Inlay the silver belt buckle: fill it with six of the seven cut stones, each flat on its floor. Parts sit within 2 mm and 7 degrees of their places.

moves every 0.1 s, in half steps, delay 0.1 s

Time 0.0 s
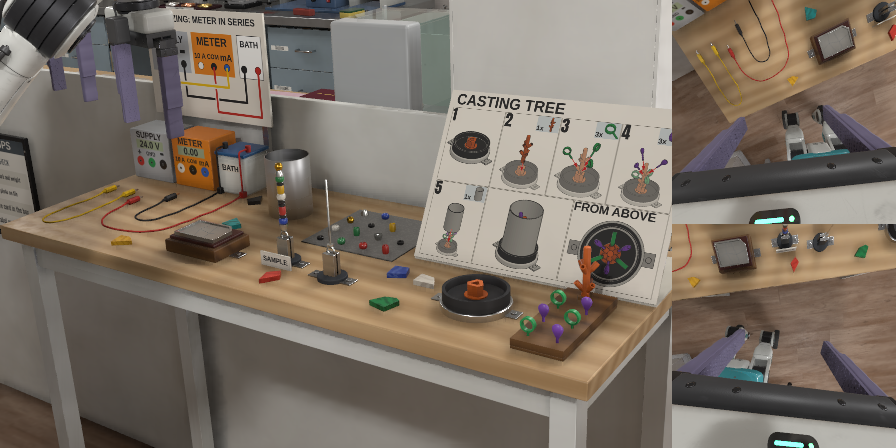C520 R426586604500600500561500421128e417531531 L376589684500600500561500421128e314551713

hold
B504500504
B516500515
B531501529
L505504507 B544502542
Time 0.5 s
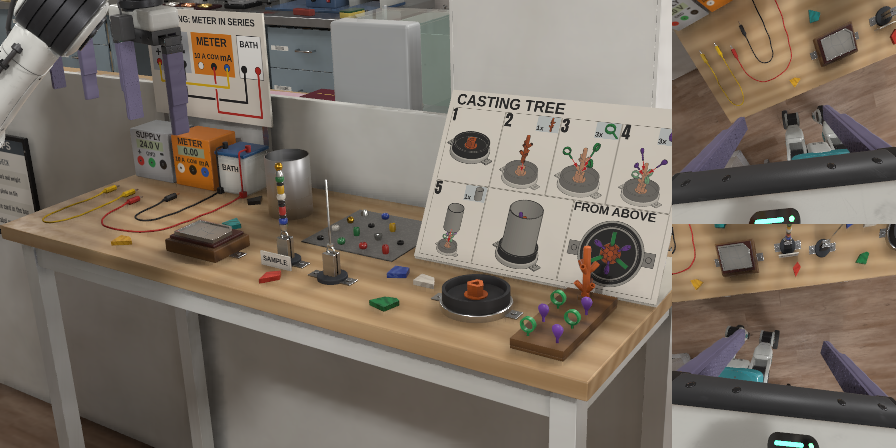C520 R429586610500600501563500423128e420531534 L377588688500600501563500423128e314551715

R503502508 L502504507 B553502550
B557502554
B556503554
B551503549
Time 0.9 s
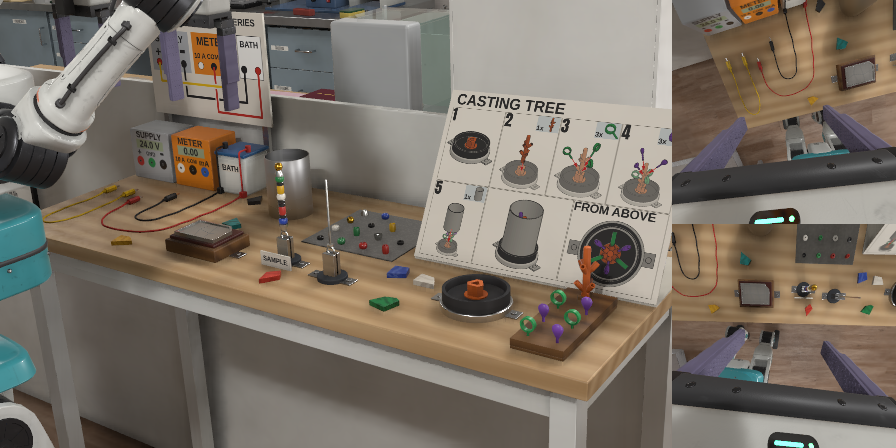C520 R442586643500600500574500433128e444531565 L379589712500600500574500433128e313551727

B541502539
B528501527
R498498493 B512500512
R498498493 L500496494
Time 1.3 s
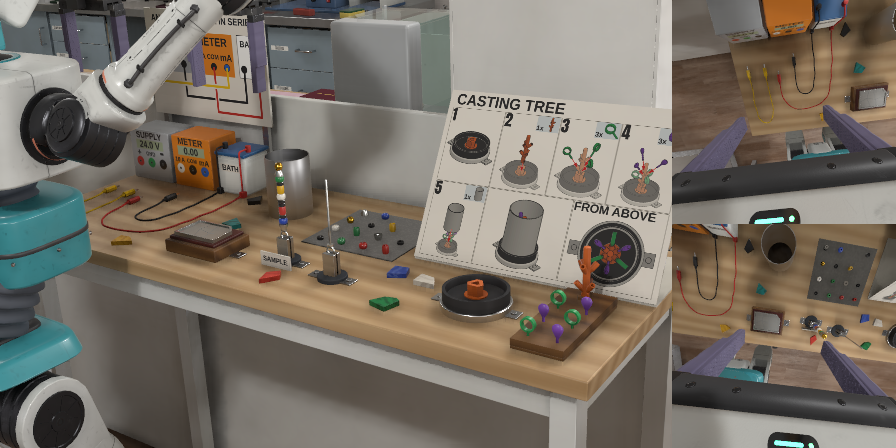C520 R448586668500600499581500441128e460531593 L378589729500600500581500442128e310551738

hold
hold
hold
R502502501
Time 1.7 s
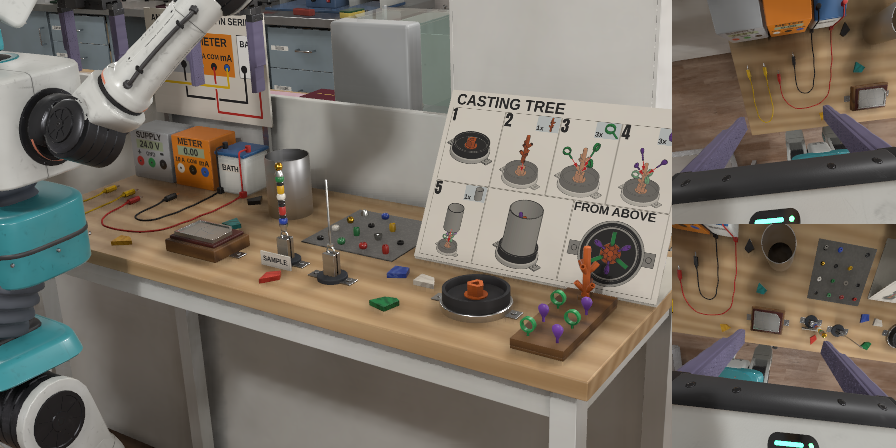C520 R448586666500600500581500441128e460531593 L378588728500600500581500441128e310551738

hold
hold
hold
hold
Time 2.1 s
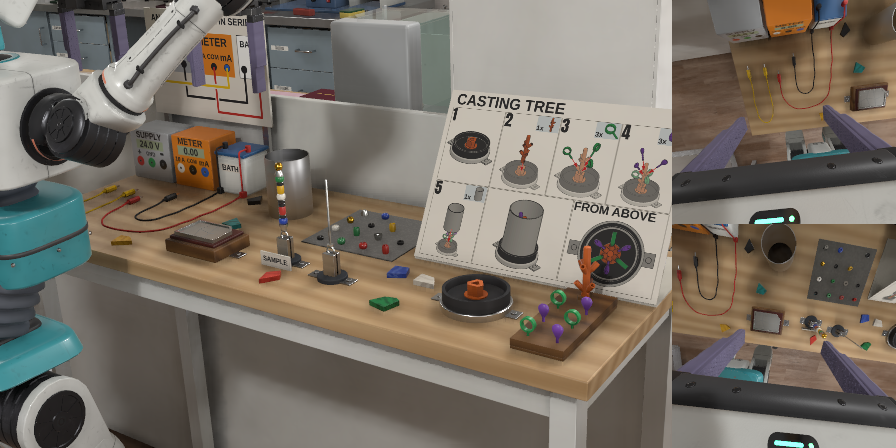C520 R448586666500600500581500441128e460531593 L378588728500600500581500441128e310551738

hold
R504498498
R510496495501502498500
R515492492503504497500
R520490488501506496500e493494484
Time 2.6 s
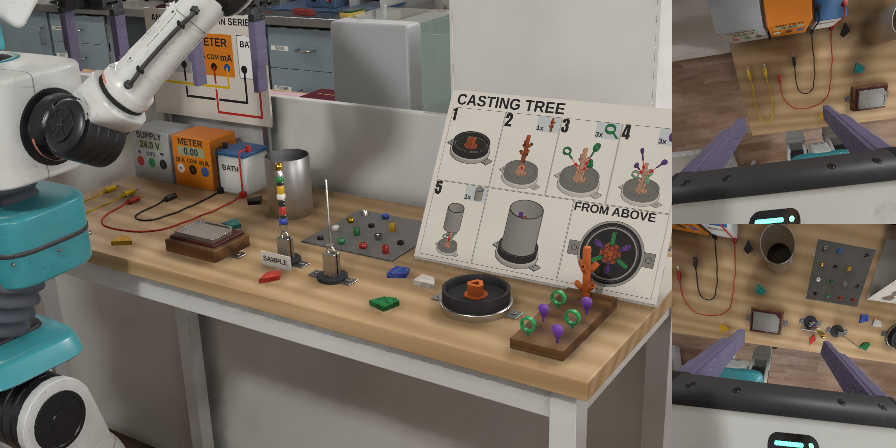C520 R449586666500600500581500441128e460532592 L378588728500600500581500441128e310551738

R526488485501506496500e490492478
R530486483504506495500e491494474
R535484480505508494500e492496469
R539482476504510493500e490496465
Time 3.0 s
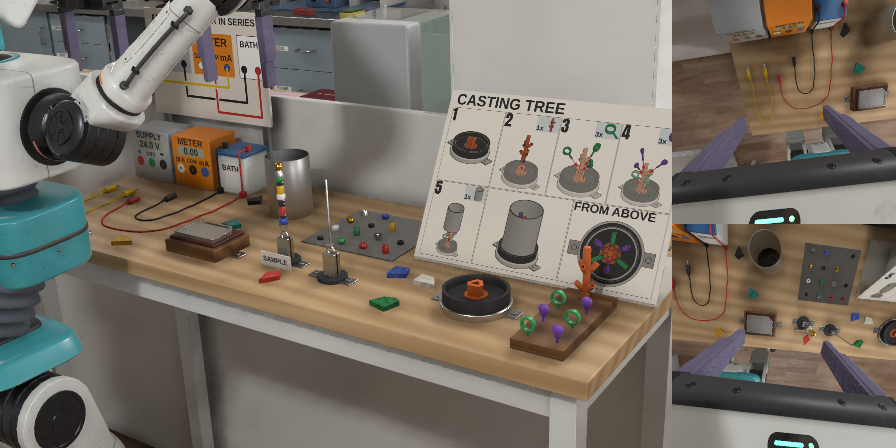C520 R454583663504600502578499437128e459531588 L378588728500600500581500441128e310551738

R542480470504510493500e487498463
R546478465505512494500e487500457
R548478459505512494500e486502454
R549480455506512492500e486504451
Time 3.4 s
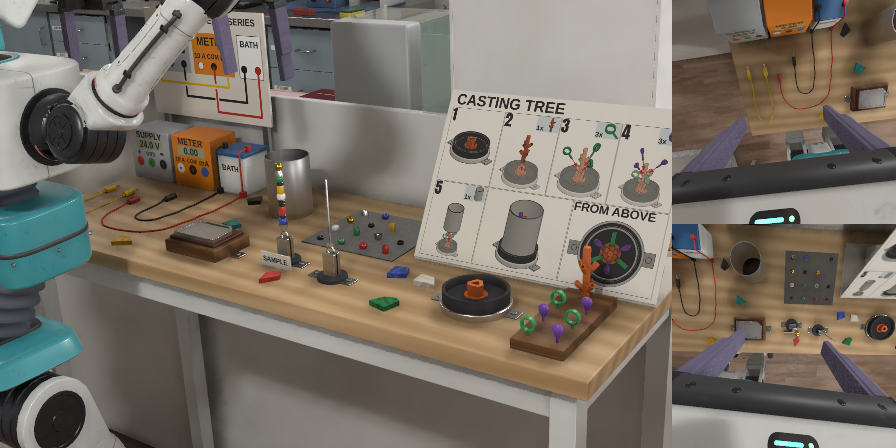C520 R464579656508599506572498431128e456530579 L378588728500600500581500441128e310551738

R549480449508514494500e486508449
R550480445507514495500e486512449
R549484442507514495500e485514450
R548488438508514497500e485518447
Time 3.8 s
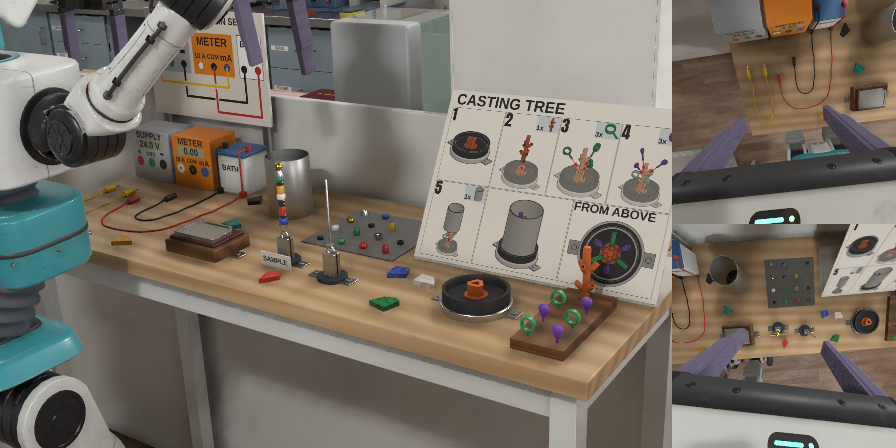C520 R474574645513599511565499424128e454532568 L378588728500600500581500441128e310551738

R546490434507514498500e485522447
R543496434508512499500e486528449
R542502433508512499500e488532450
R539508433509512502500e489536451
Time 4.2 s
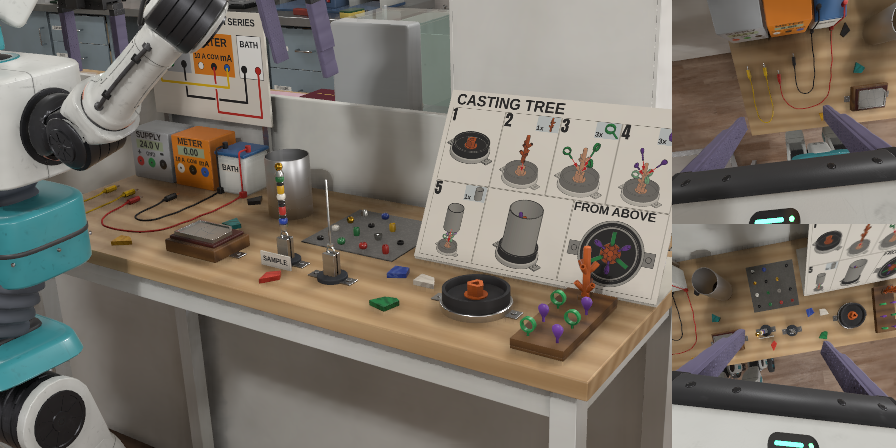C520 R484572631516597516557504418128e451538556 L378588728500600500581500441128e310551738

R533514436507510504500e491540455
R532520441509506505500e494544461
R528526445509504505500e496548462
R526532451509504505500e499550467
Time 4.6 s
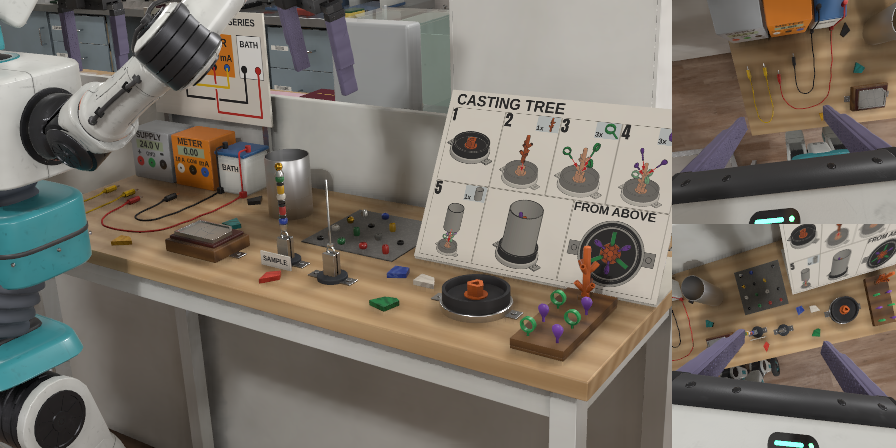C520 R492575617514596523551513415128e449548546 L378588728500600500581500441128e310551738

R522536459508502506500e502554473
R519540466508500506500e506552481
R516542475508496506500e507552485
R514542483506494508500e512550492
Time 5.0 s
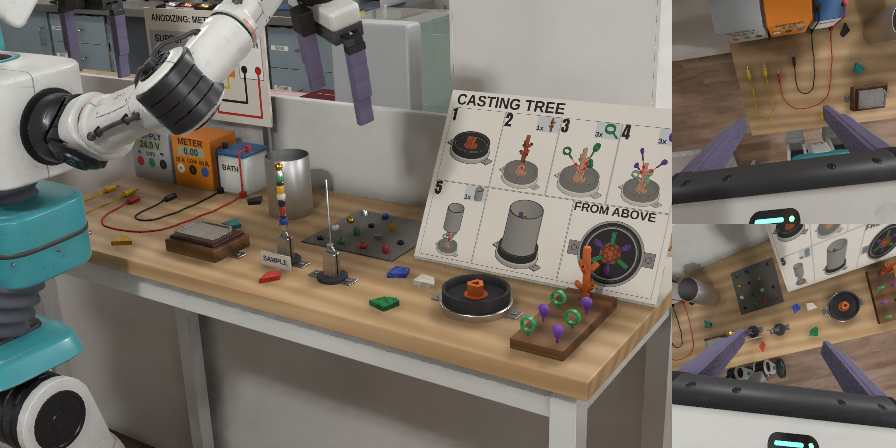C520 R497583608510595530550522416128e449560539 L378588728500600500581500441128e310551738

R512544492505492507500e517548499
R511544502505490504500e519548503
R508540509505488504500e522548508
R507536514503486503500e525546514
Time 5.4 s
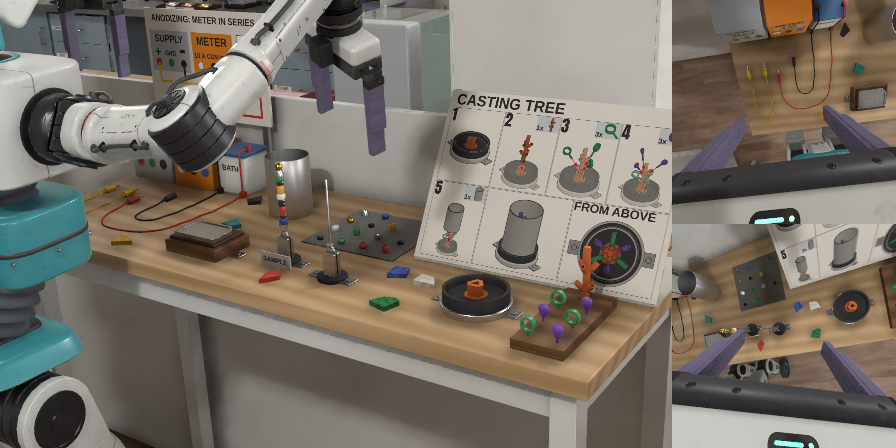C520 R500593606503593536554529421128e452571538 L378588728500600500581500441128e310551738

R507534519502484501500e525540516
R506530524502484501500e524528521
R505524528500484500500e524524521
R505520528498482499500e526522525
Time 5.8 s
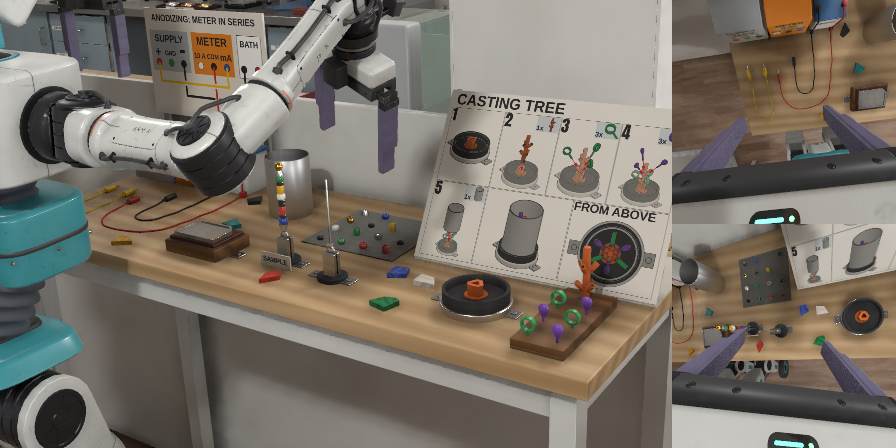C520 R501600610497592538562532428128e457579542 L378588728500600500581500442128e310551738

R505514531498482496500e525516526 Le500500500
R504510529498484496500e525510524
R505504528497484495500e520504523
R505502525495484493500e520502525 Le499502502
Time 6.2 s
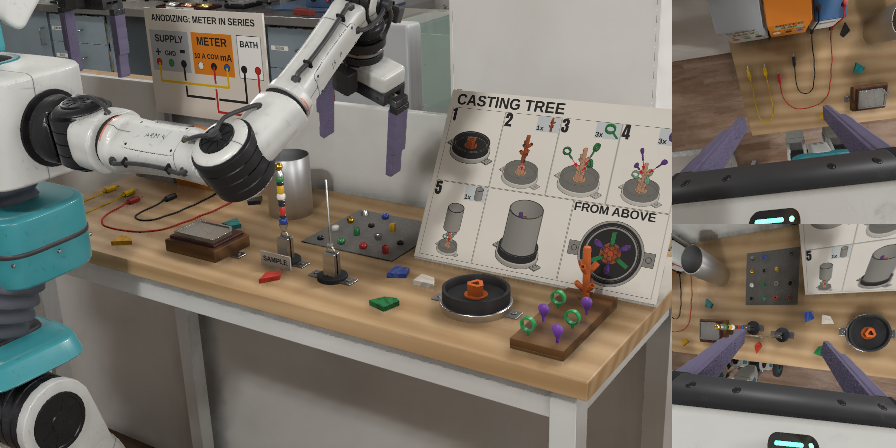C520 R503603616494593537572530437128e463583547 L378588728500600500581500441128e310552738

R506500524495484490500e517496523
R507494522495486490500e514492520
R506494518494488492500
R507490516495488490500
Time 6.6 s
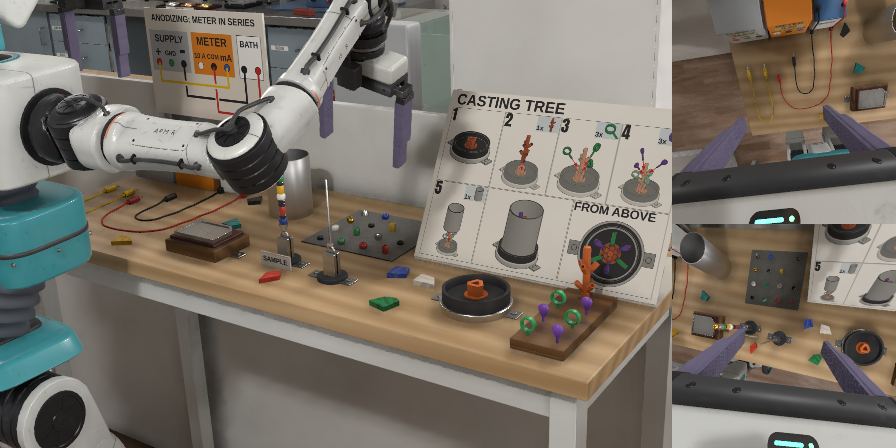C520 R504603622496594532580523445128e467582553 L378588728500600500581500441128e310552738

R507488514495488490500
R508488509494490492500e510486516
R508488506494492492500e508488515
R509488505493494489500e507490514
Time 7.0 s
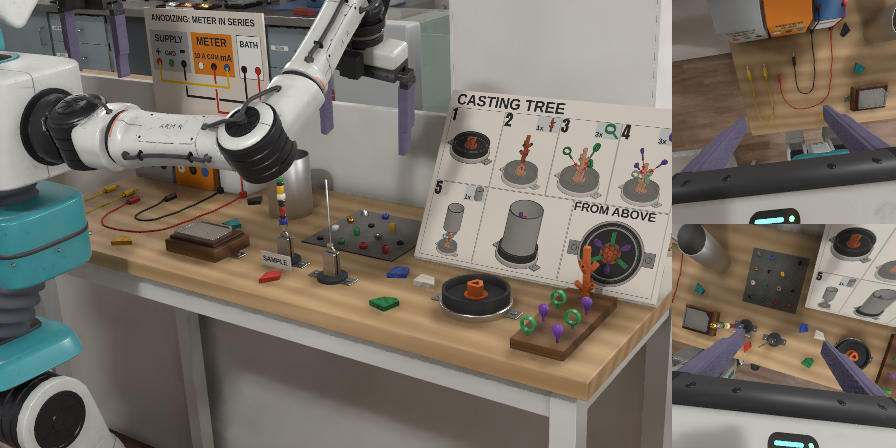C520 R505601625499596528586515451128e469580557 L378588728500600500581500441128e310551738

R507486504495494490500e505492512
R506486502494494492500e500478503 Le501500498
R506488500495496493500e497474503
R507484498494496492500
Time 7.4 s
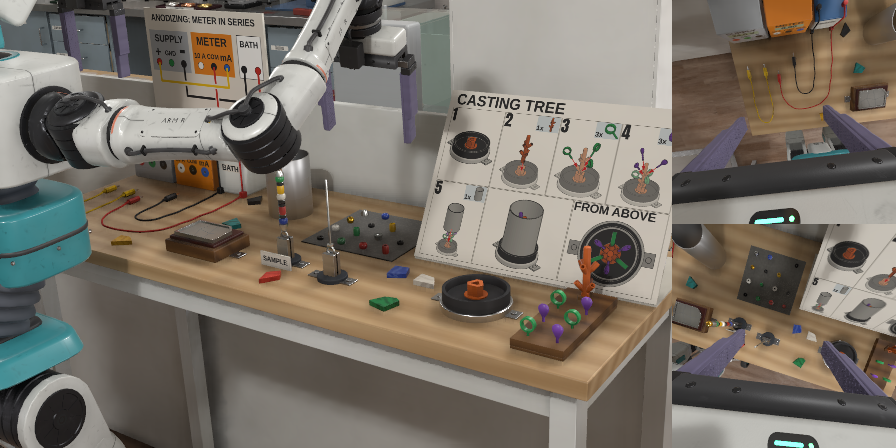C520 R507599625504597524589508455128e471578559 L378588728500600500581500442128e310551738

R508482497494496492500
R505488497497498495500
R504496498497498497500
R504494498
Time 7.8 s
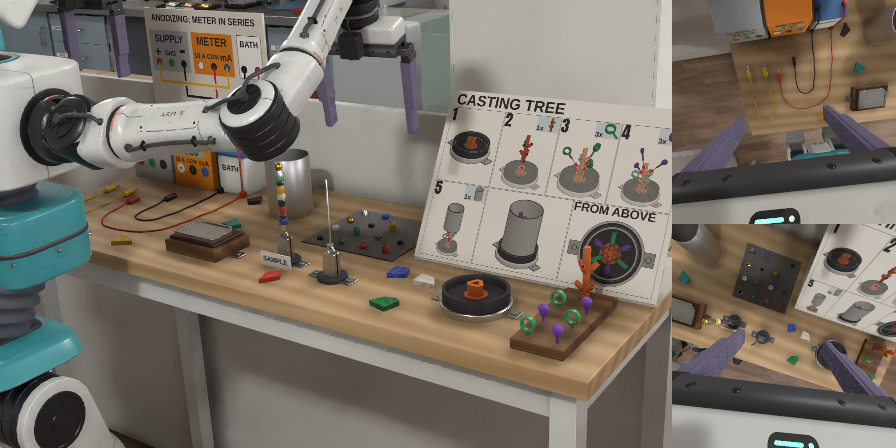C520 R508596625508598521590502457128e470574560 L378588728500600500581500441128e310552738

R501496498500500497500
R500498500
hold
hold
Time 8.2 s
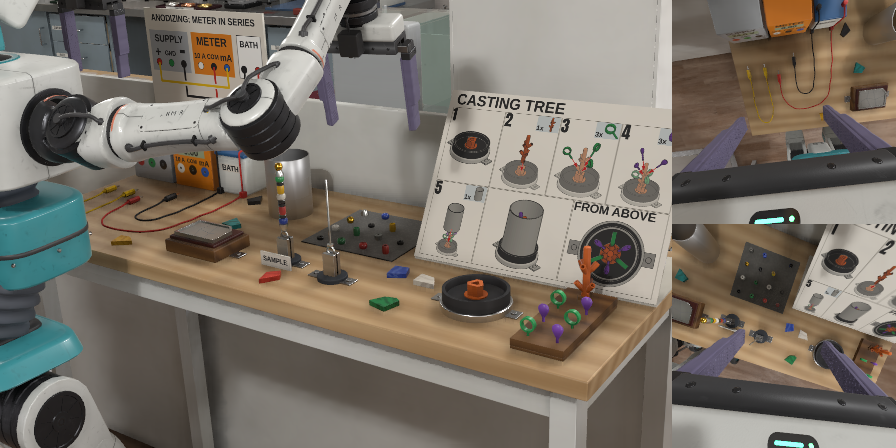C520 R509595625510598520590500457128e470574560 L378588728500600500581500441128e310552738

hold
R505508497499498502460
R512520492499498502460
R522536487496496502460
R528552482496492502500
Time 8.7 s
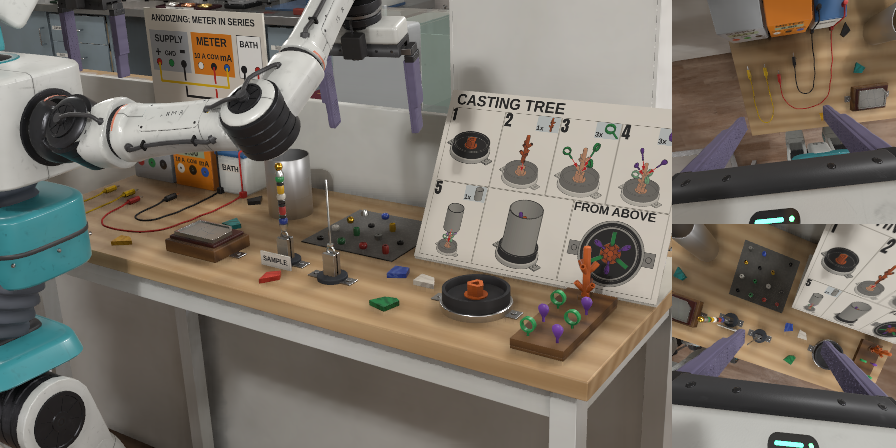C520 R510597624509598520591500458128e470574560 L378588728500600500581500441128e310552738

R531568479493490502500
R531582479490486502500
R530586481489484504500
R528586482489484504460
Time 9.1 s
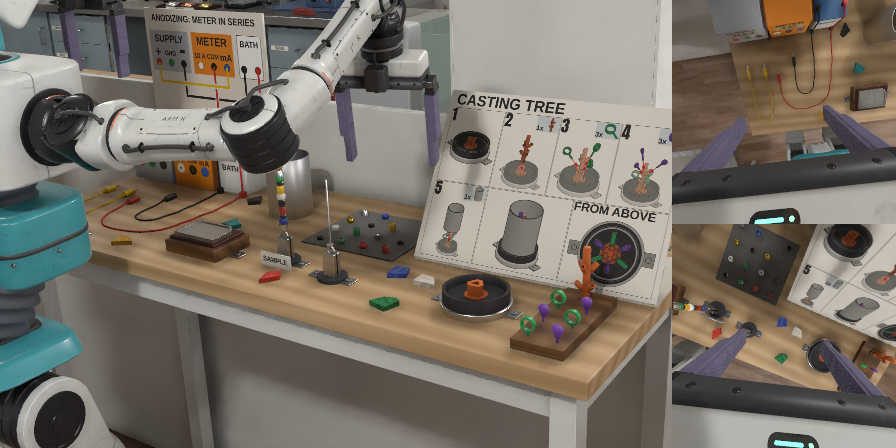C520 R516611620505599515594500466113e470578558 L378588728500600500581500441128e310552738

R526588485487484502460
R523588485489484501500
R522588487489484501500
R519588487492486501500
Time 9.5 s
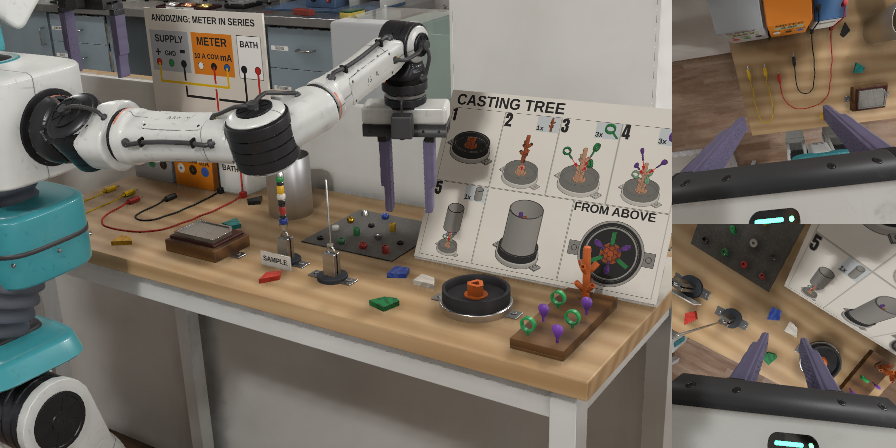C520 R522631616501600506598501478051e471580559 L378588728500600500581500441128e310552738

R515580492493490499500
R509566492496494499500
R505546497497496500500
R501528498
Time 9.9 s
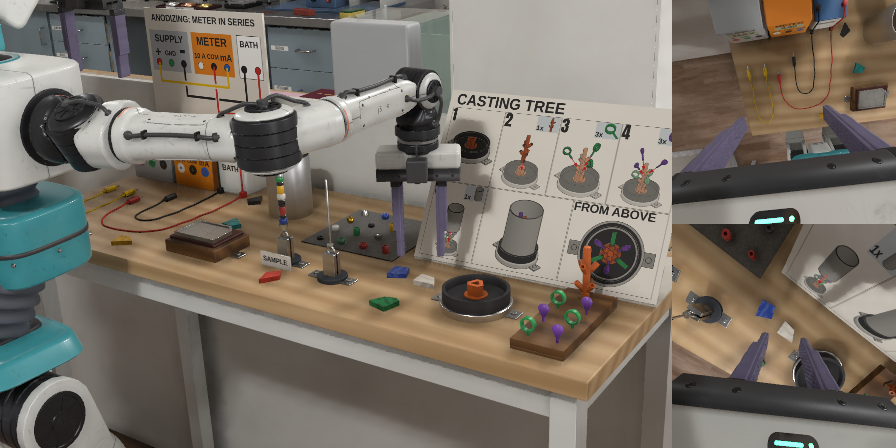C520 R525648614500600500599500486051e472581561 L378588728500600500581500441128e310552738

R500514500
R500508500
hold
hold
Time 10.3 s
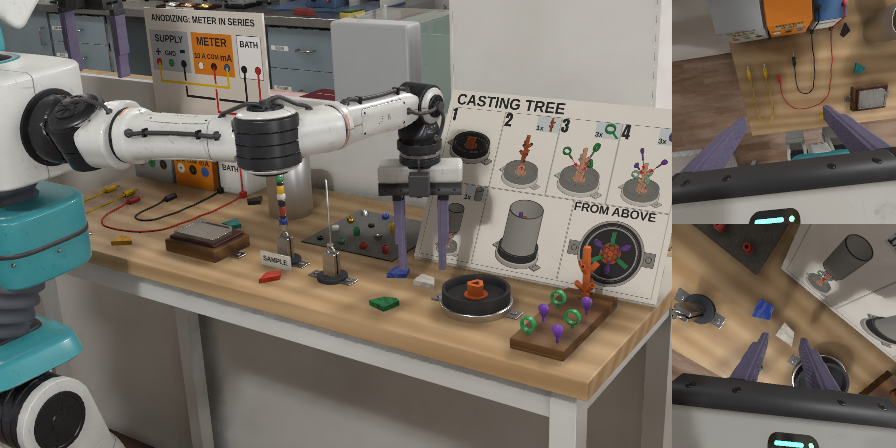C520 R525653614499600499599500487051e472581562 L378588728500600500581500441128e310552738

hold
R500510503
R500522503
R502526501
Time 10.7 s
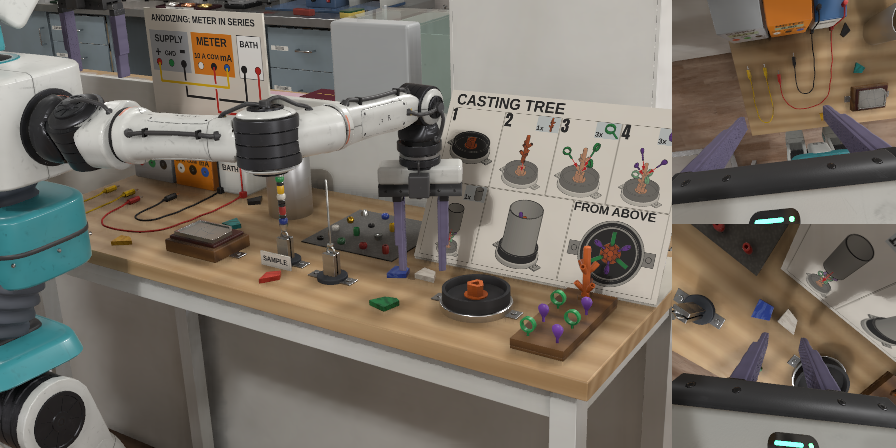C520 R525653614500600499599500487051e472581562 L378588728500600500581500441128e310552738

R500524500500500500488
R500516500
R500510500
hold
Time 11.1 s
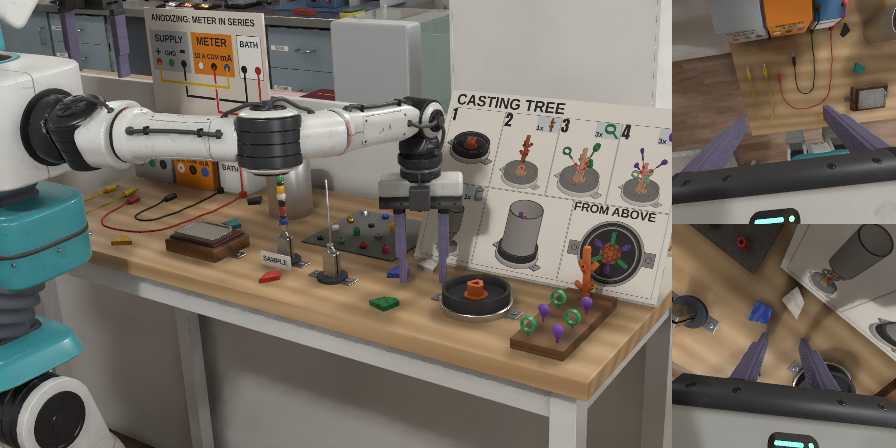C520 R525658614499600499599500487047e473582563 L378588728500600500581500441128e310552738

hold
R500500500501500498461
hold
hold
